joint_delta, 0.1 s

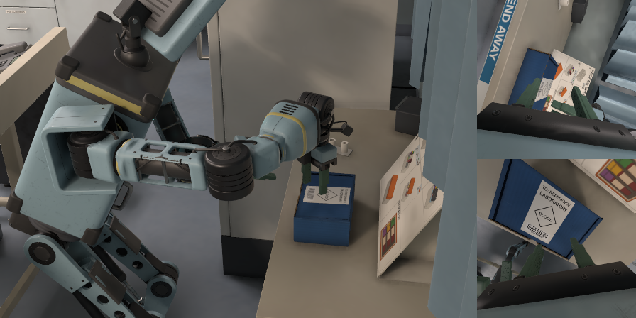R joints 121 23 -89 84 92 -93 23, 560 -101 134, 1 0 -100, 62 -78 1, 53. L joints 49 -12 -62 114 -59 -104 140, 457 -15 135, 91 28 -32, 30 10 95, 60. Torso joints 395. Base. Camera 545 -1572 1085, -10 85 -51, 99 9 -4

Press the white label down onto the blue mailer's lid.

R508556514502505478446506 B500500500
